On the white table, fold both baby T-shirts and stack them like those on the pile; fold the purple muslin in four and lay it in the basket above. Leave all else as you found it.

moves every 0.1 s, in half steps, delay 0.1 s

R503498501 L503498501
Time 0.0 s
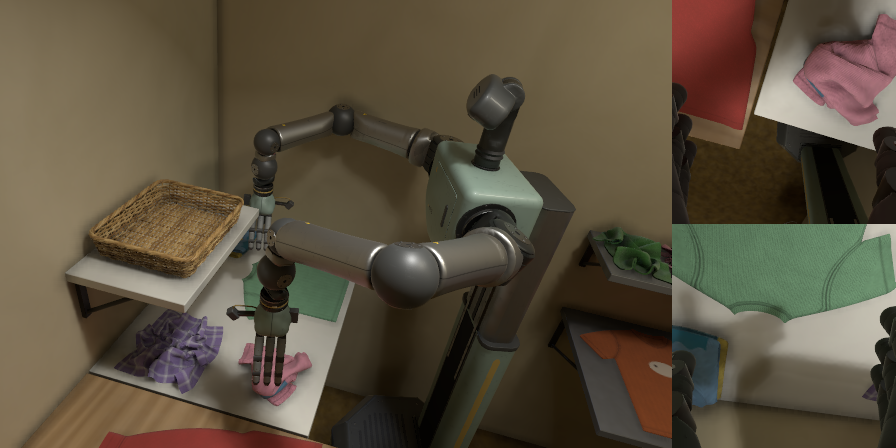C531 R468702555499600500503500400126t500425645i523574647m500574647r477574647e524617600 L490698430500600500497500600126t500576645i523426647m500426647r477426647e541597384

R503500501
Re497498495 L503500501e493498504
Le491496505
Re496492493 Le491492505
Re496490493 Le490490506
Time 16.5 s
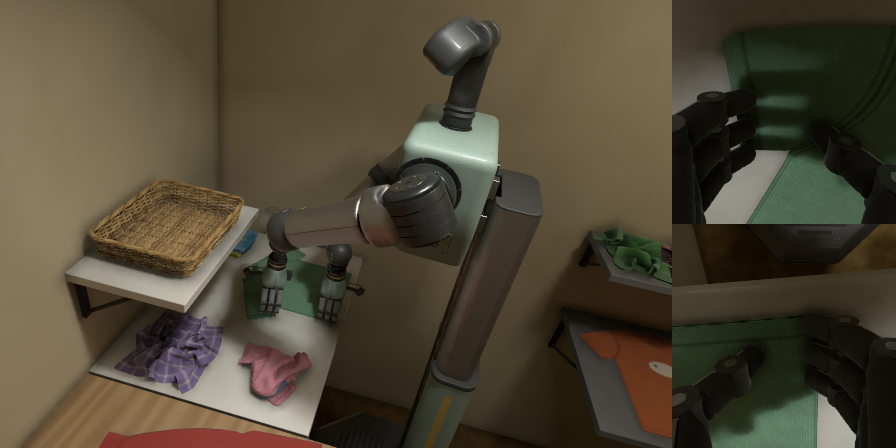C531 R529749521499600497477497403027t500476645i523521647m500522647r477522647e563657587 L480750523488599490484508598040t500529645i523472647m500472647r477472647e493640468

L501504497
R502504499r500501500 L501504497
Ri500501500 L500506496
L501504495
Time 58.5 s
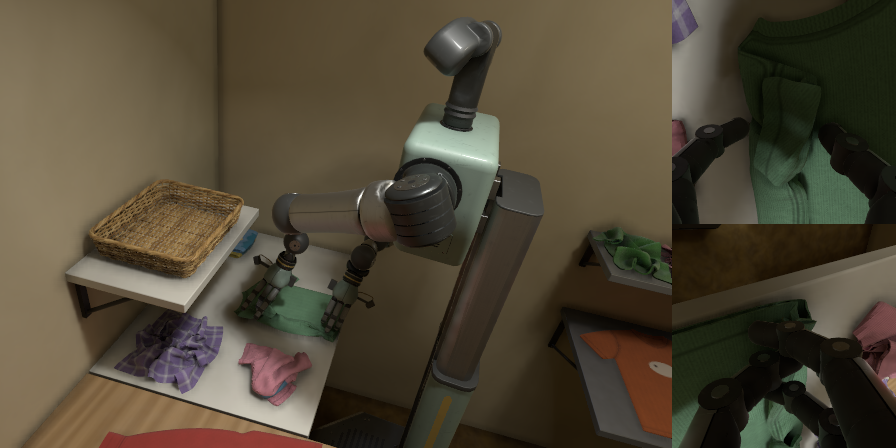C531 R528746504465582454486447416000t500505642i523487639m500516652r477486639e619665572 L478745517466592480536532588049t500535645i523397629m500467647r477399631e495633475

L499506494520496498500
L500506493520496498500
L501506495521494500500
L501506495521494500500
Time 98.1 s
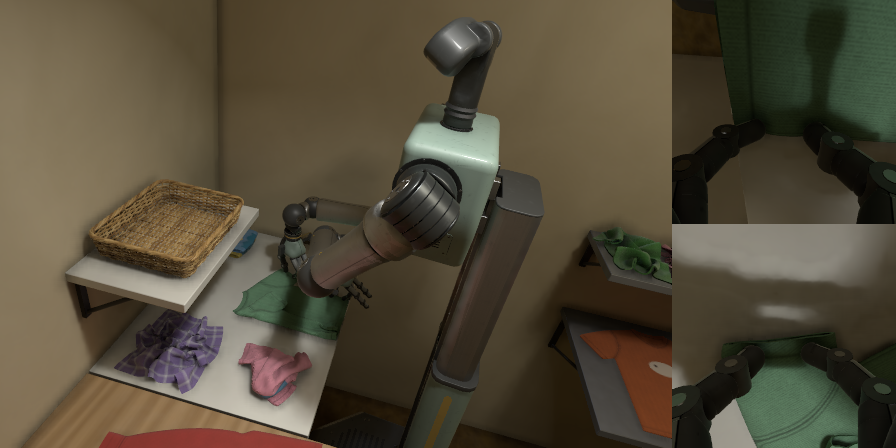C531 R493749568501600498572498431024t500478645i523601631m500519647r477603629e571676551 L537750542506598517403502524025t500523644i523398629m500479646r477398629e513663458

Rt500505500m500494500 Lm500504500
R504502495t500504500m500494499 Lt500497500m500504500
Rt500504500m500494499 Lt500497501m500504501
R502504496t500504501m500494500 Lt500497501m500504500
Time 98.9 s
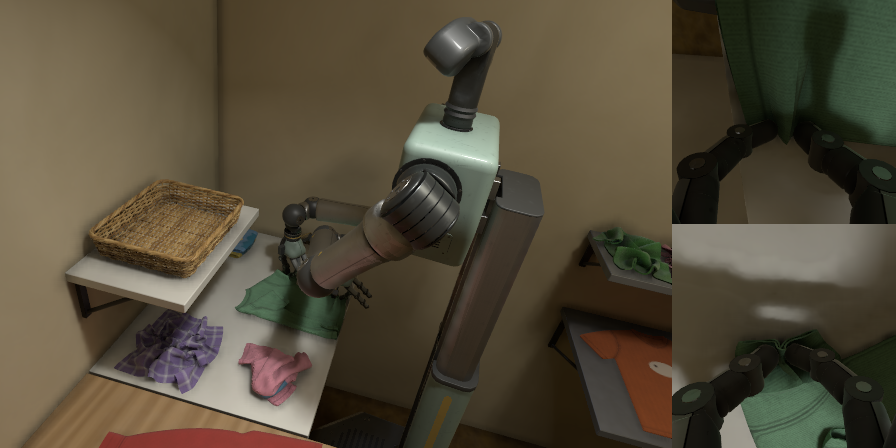C531 R493749568502600498572498431003t500487645i523601631m500508647r477603629e571676550 L537750542506598517403502524009t500516645i523398629m500489647r477398629e513663458

Rt500505500m500494499 Lt500495500m500505500
Rt500505498i500502498m500491496r500499501 Lm500505500
Rt500516492i500499501m500474485r500495504 Lt500501500m500506499
R504504495t500525485i500496503m500461472r500494505 Lt500501500m500507499
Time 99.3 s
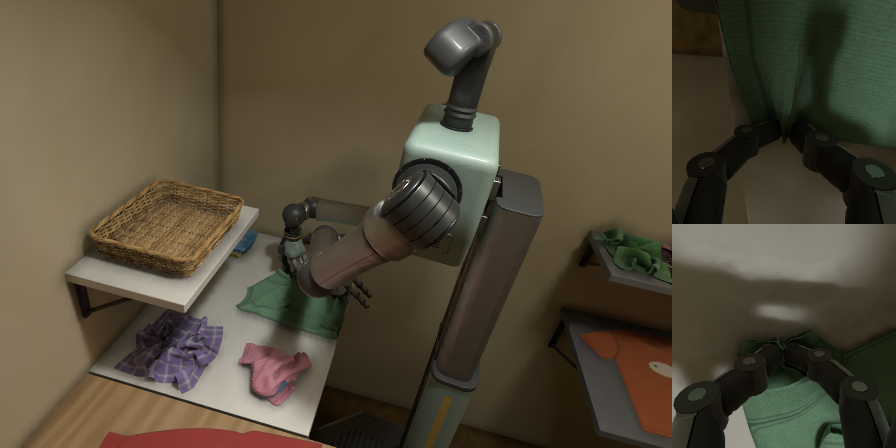C531 R493749568502600498572498431000t500489645i523600631m500507648r477602629e571676550 L537750542507598517403502524002t500512645i523398629m500492648r477398629e513663458

R503502498t500528483i500494505m500458468r500494505 Lt500493497i500501501m500511495r500501501
Ri500493505r500494505 Lt500482492i500505504m500526485r500505504
Ri500494505r500494505 L501504497t500473485i500506505m500537472r500506505
R502504496i500494504r500493505 Lt500471483i500506505m500540469r500506505
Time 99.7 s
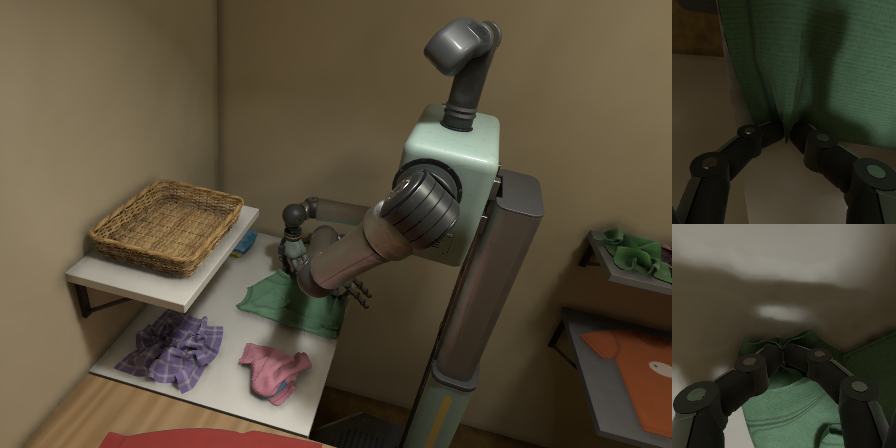C531 R493749568502600498572497431000t500490645i523594637m500507647r477595635e571676550 L537750542507598517403503524001t500513645i523400631m500494647r477400631e513663458

Ri500494504r500493504 Li500506505r500506505
Rr500494504 Li500507505r500506505
Ri500495503r500494504 L502504496t500472484i500507505r500507505
Rr500494503 Li500507504r500506504
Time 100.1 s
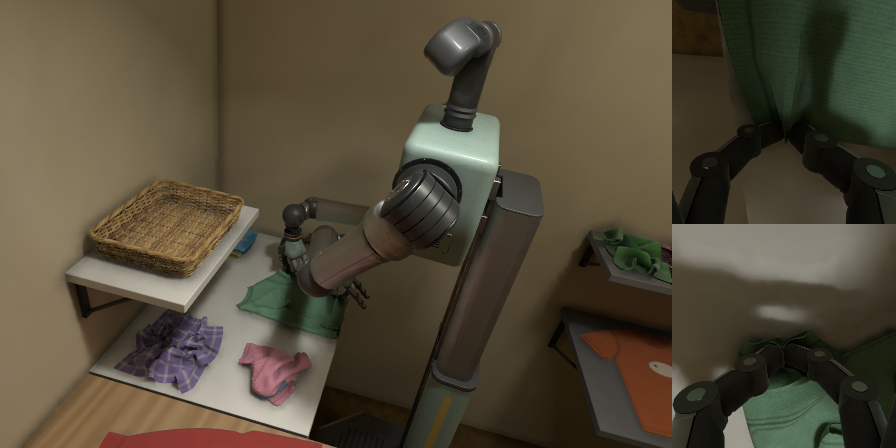C531 R493749568502600498572497431000t500490644i523588641m500506647r477588641e571676550 L537750542507598517403502524000t500512644i523408637m500494647r477407637e513663458

Rr500497501 Li500507504
Ri500498501r500499500 Li500507504r500504502
Ri500498501r500497501 Li500507504r500504502
Ri500498501r500495502 Li500507503r500504502
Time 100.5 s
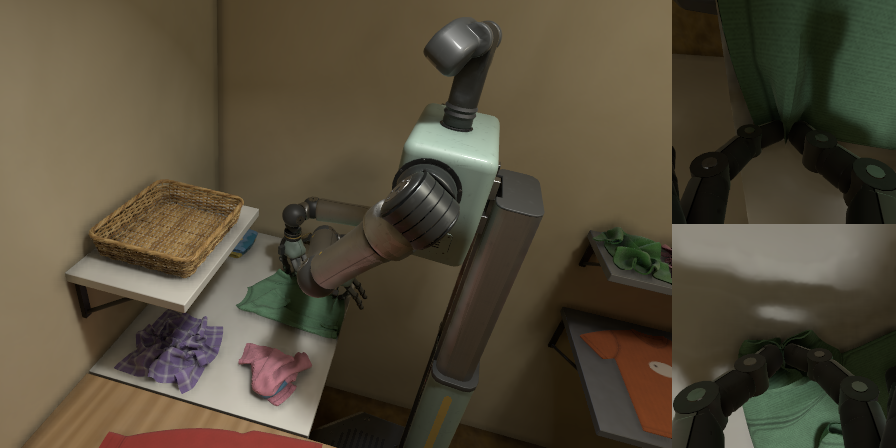C531 R493749568502600498572497431000t500490644i523584643m500506647r477583643e571676550 L537750542507598517403502524000t500512644i523416642m500494647r477413641e513663458

Ri500498501 L502506496r500505502
Ri500498501 Li500503501r500505502
L502504496r500505502
Ri500498501 Lr500504502
hold
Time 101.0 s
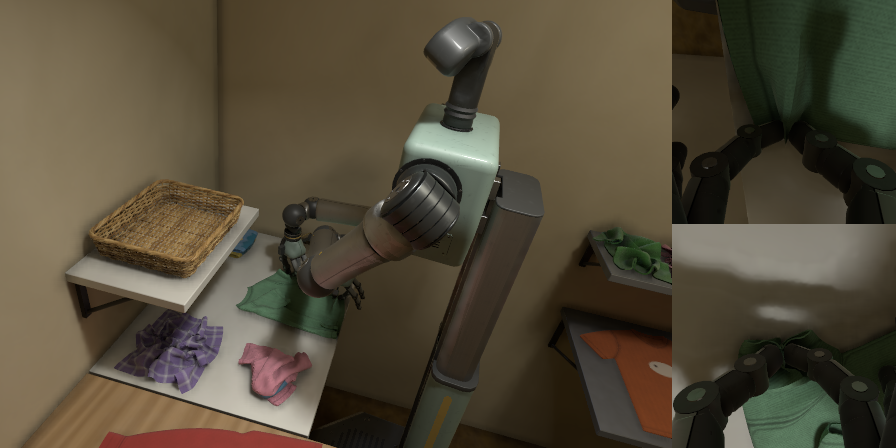C531 R493749568502600498572497431000t500490644i523582644m500506647r477578645e571676550 L537750542507598517403502524000t500512644i523422645m500494647r477420644e513663458

hold
hold
hold
R502488492502494503500 L501498495502500499500
R502476487507486508500 L502490492503498501500
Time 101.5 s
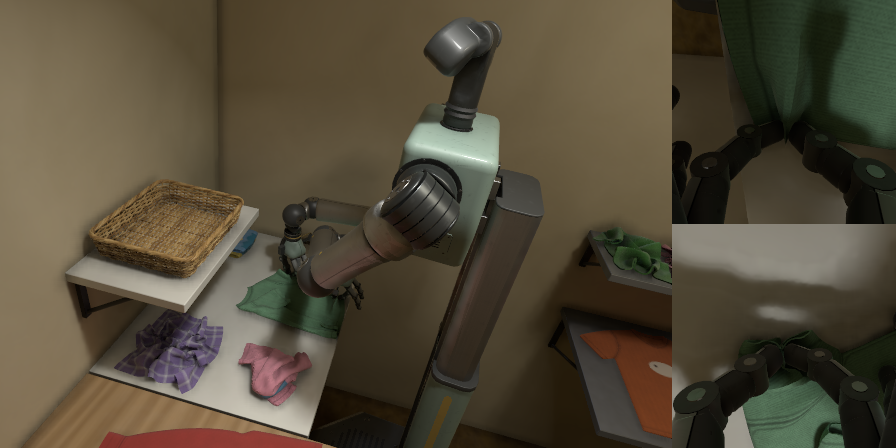C531 R493749567502600498572498431000t500490644i523581644m500506647r477578645e571676550 L537750542507598517403502524000t500512644i523422645m500494647r477423645e513663458

R500466484510484510500 L501484490504498500500
R500464484510484510500 L501482490505500501500
R500466484509484511500 L501484490505500501500
R498466485509484511500 L501484490505500501500
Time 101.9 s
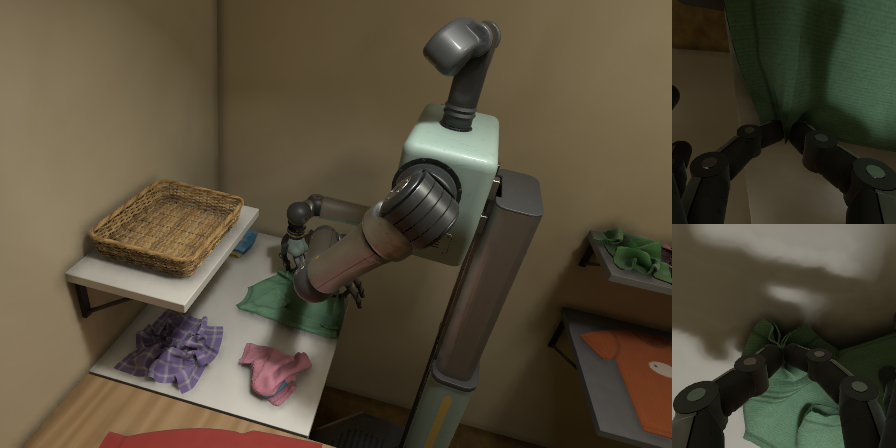C531 R493742565494600505580508440000t500490644i523581644m500506647r477578645e576678549 L537747541506598520403501523000t500512644i523422645m500494647r477423645e512664454

R495470475512480509500 L499486487506500499500
R489474460516476504500 L496488481508500498500
R488474451518474503500 L494488478511500498500
R488474451516474504500 L496488477512500497500
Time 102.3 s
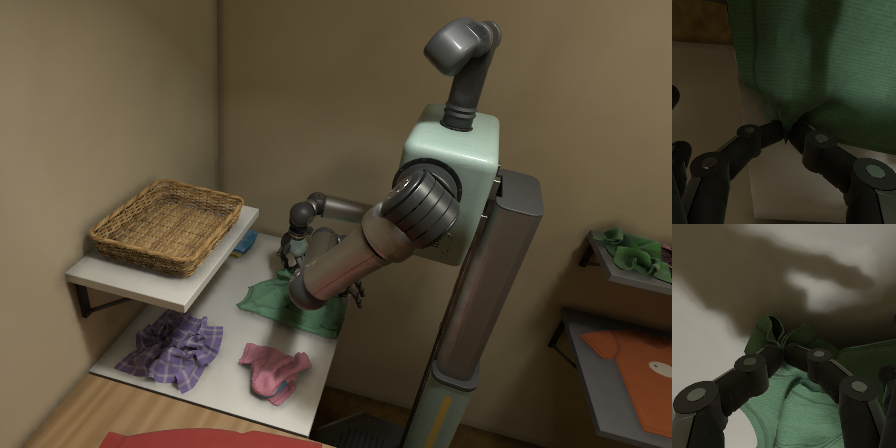C531 R491736559487598514588518455000t500490644i523581644m500506647r477578645e580678552 L536744538507597525403501523000t500512644i523422645m500494647r477423645e509664448

R491474452516472504500 L496488477512500497500
R491474457515474503500 L497488479510500497500
R496484472510484501500 L497492488506500499500
L500496496
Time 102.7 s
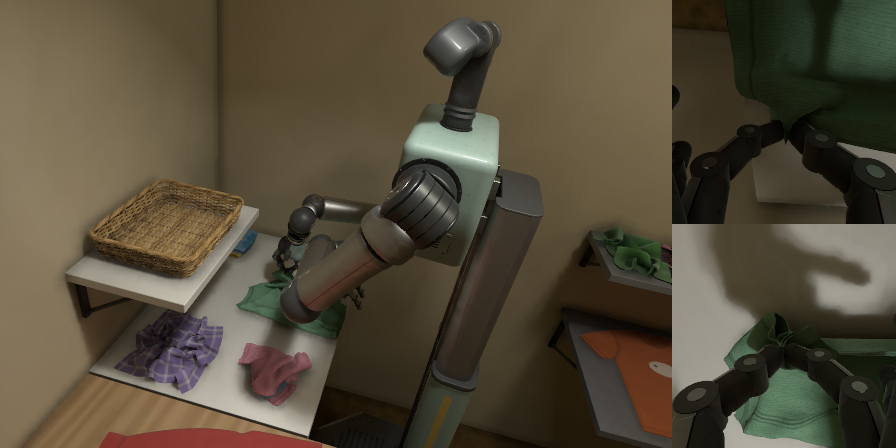C531 R488731549481596522594524475000t500491644i523581644m500506647r477578645e579676556 L535742534509594533403501523000t500512644i523422645m500494647r477423645e505665438

L502498499
hold
R502498499
hold
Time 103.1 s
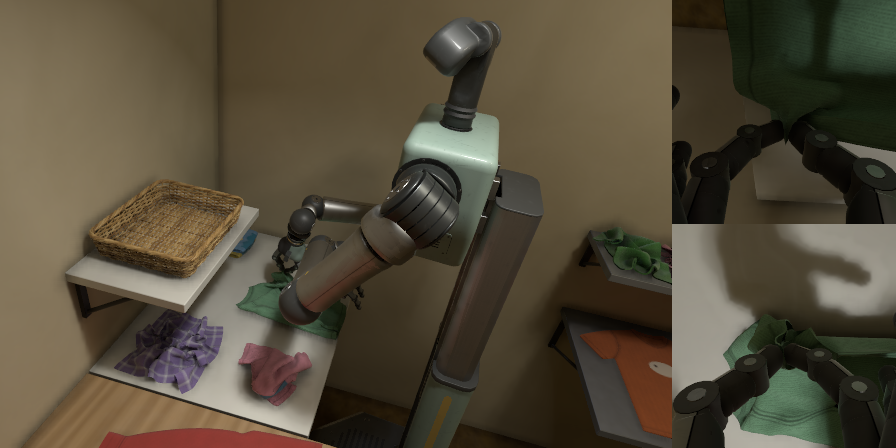C531 R488731549481596522594524476000t500491644i523581644m500507647r477578645e578676556 L535742534508594533403501523000t500512644i523422645m500494647r477423645e505665437

hold
hold
hold
hold
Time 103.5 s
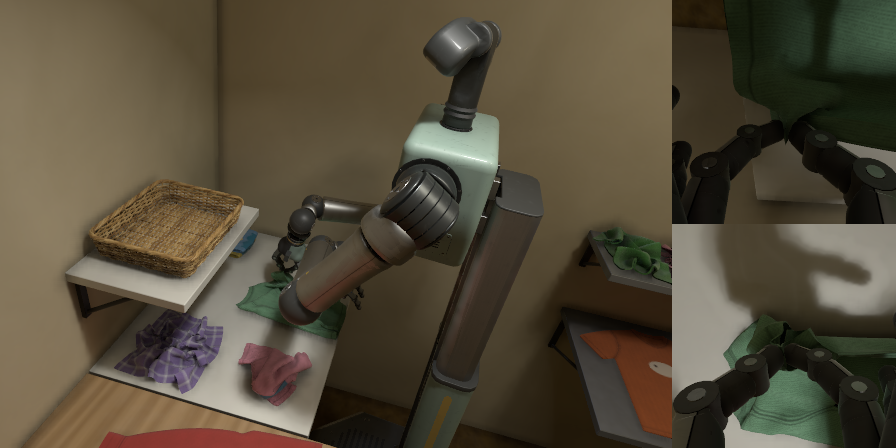C531 R488731549481596522594524476000t500491644i523581644m500507647r477578645e578676556 L535742534508594533403501523000t500512644i523422645m500494647r477423645e505665437

hold
hold
hold
hold
hold
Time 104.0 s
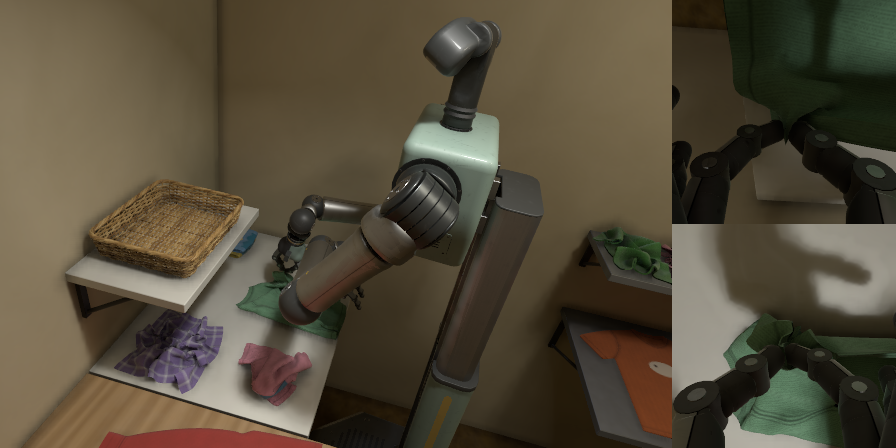C531 R488731549481596522594524476000t500492643i523581644m500507648r477578645e578676556 L535742534508594533403501523000t500512644i523422645m500494647r477423645e505665437

hold
R495502480506494494500 L498500489504502500500
R489504460514486488500 L496502481509504499500
R484504449517484486500 L494502473511504498500
R484506449517484486500 L494500473512502500500
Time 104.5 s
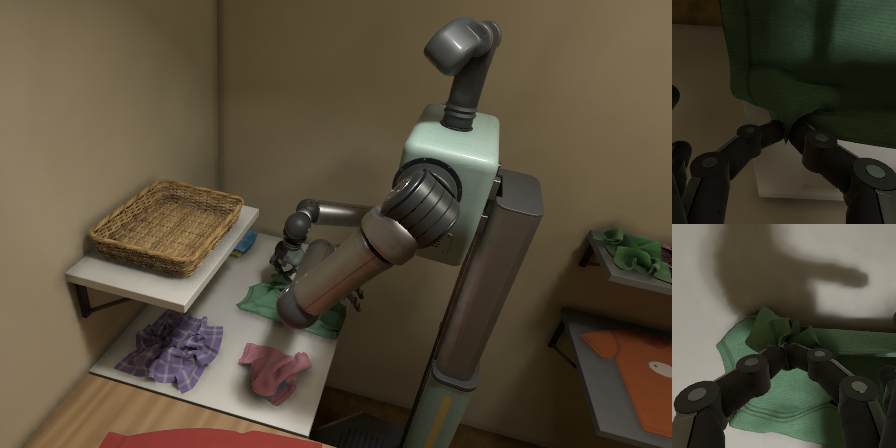C531 R487731544485595527597520483000t500492643i523581644m500507648r477578645e574676553 L535742532509593537403500525000t500512644i523422645m500494647r477423645e504665433

R486506452515484487500 L495502475512502500500
R488506456515486487500 L497502479511504498500
R491516461514486480500 L499506482511504498500
R491526468512486477500 L499510487511502498500
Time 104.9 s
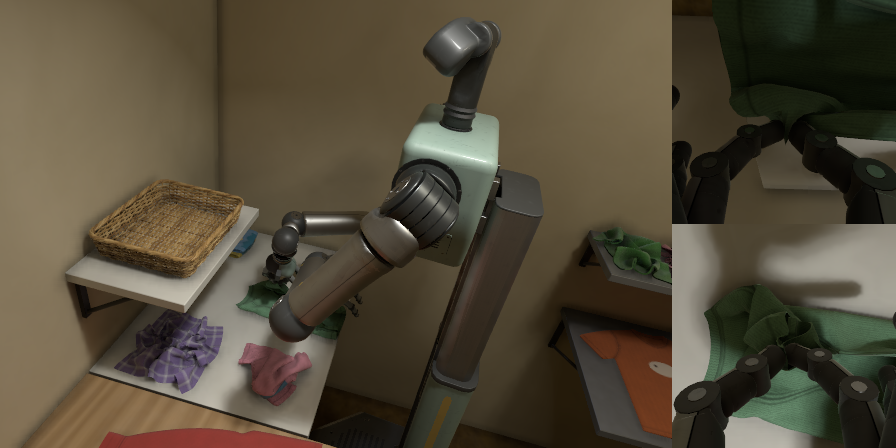C531 R484733534492593537599510496000t500492643i523581644m500507648r477578645e564675547 L533742527511589544404499527000t500512644i523422645m500494647r477423645e501664424

R492530470511486475500 L498514485511502498500
R490530471510488473500 L498514485512502500500
R493530472510488473500 L499512487510504501500
R494528473509488476500 L499512487509504499500
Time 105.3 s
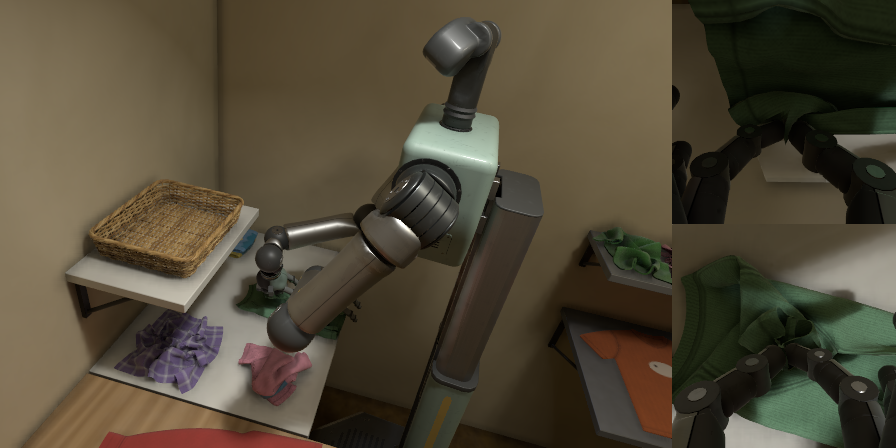C531 R482740528506589545599490506000t500492643i523581644m500507648r477578645e551671540 L533745524512586550404497528000t500512644i523422645m500494647r477423645e501663417

R498516485506492487500
R500504496 L502502496
hold
R504498502
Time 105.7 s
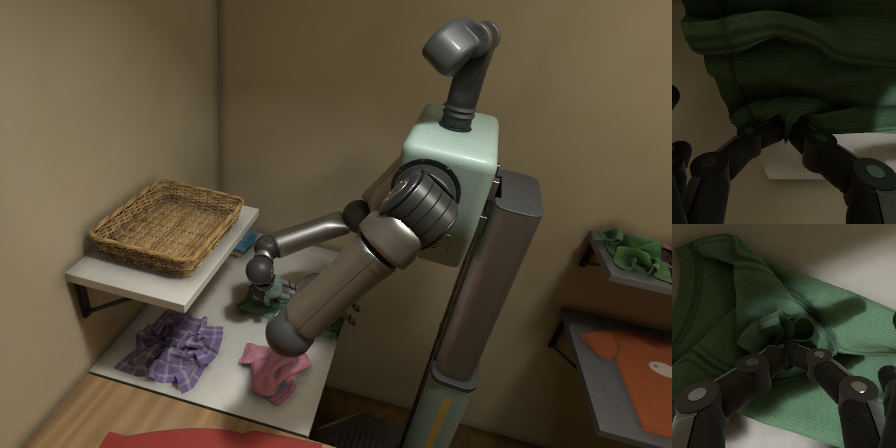C531 R481743525512587549598481510000t500492643i523581644m500507648r477578645e542666536 L533746522513584553405496529000t500512644i523422645m500494647r477423645e501663414

hold
hold
hold
R503498501 L501500502
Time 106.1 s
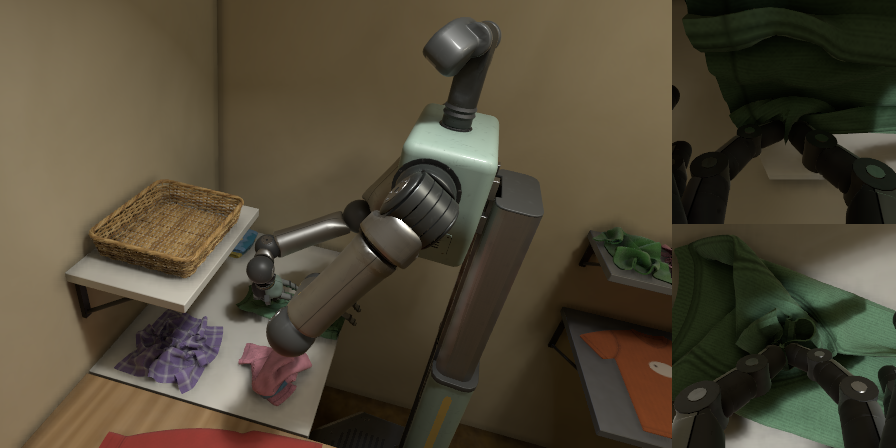C531 R481743525511587548598482510000t500492643i523581644m500507648r477578645e542666536 L533747522513584553404496529000t500512644i523422645m500494647r477423645e501663414

hold
hold
hold
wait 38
R501500495504500502500 L502498496509500499500
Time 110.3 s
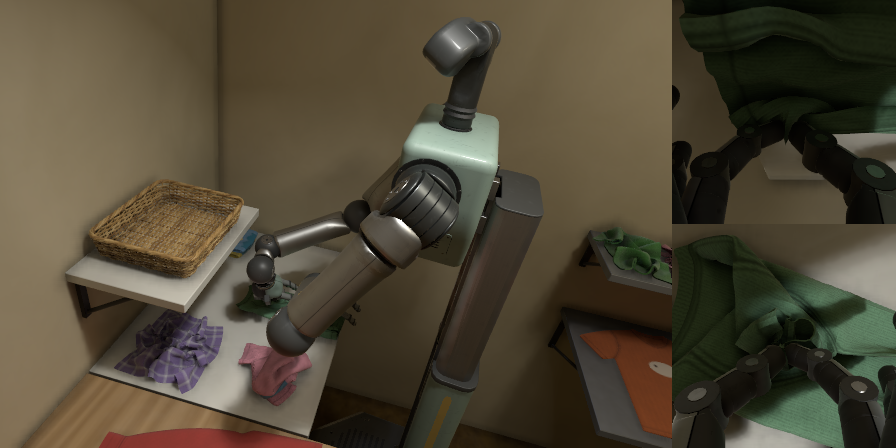C531 R481743525511587548598482510000t500492643i523581644m500507648r477578645e542666536 L533747523513584553404496529000t500512644i523422645m500494647r477423645e501663414

R499500487506498506500 L501496495517500497500
R497498483507496508500 L501496490519500496500
R497496483507498508500 L501496490520500495500
R497496483506498506500 L502496492520500495500
